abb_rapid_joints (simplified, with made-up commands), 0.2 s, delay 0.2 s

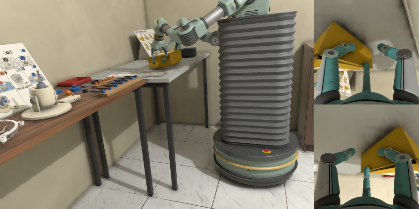R joints 40 15 -18 92 81 -124 -26, 602 -152 831, 32 31 -89, -12 95 29, 61, tips 0 -39 146, 33 19 146, -33 19 147. L joints 52 32 -49 91 87 -96 -23, 602 154 830, 32 -31 -90, 12 95 -29, 60, tips 0 38 147, 33 -19 147, -33 -19 146. Torso joints 340. Base. Camera -54 1654 1029, 40 -87 -30, -92 -39 -10
T_ROB_R: MoveAbsJ [39.8,15.0,-17.8,91.5,80.9,-123.5,-26.0], v10, fine, tool0;
T_ROB_R: g_MoveTo 60.5;
T_ROB_R: Set_thumb [0.0,-38.6,146.5];
T_ROB_R: Set_index [33.0,19.0,146.3];
T_ROB_R: Set_middle [-32.9,19.1,146.6];
T_ROB_L: MoveAbsJ [51.9,32.2,-48.7,91.4,87.1,-95.7,-22.8], v10, fine, tool0;
T_ROB_L: g_MoveTo 60.4;
T_ROB_L: Set_thumb [0.0,38.1,146.7];
T_ROB_L: Set_index [33.1,-19.0,146.9];
T_ROB_L: Set_middle [-33.1,-19.1,146.5];
Set_torso [339.9];
Set_base [0.0,0.0,0.0];

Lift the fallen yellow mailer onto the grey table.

T_ROB_R: MoveAbsJ [38.8,13.8,-18.3,91.3,78.5,-120.9,-26.4], v60, fine, tool0;
T_ROB_R: g_MoveTo 74.9;
T_ROB_R: Set_thumb [0.0,-38.9,146.3];
T_ROB_R: Set_index [34.1,40.0,145.1];
T_ROB_R: Set_middle [-34.2,30.1,146.9];
T_ROB_L: MoveAbsJ [50.9,31.0,-49.1,91.3,85.1,-94.0,-21.7], v60, fine, tool0;
T_ROB_L: g_MoveTo 72.9;
T_ROB_L: Set_thumb [0.0,38.2,146.7];
T_ROB_L: Set_index [33.0,-39.2,145.9];
T_ROB_L: Set_middle [-34.1,-28.3,146.5];
Set_base [0.1,0.0,0.0];
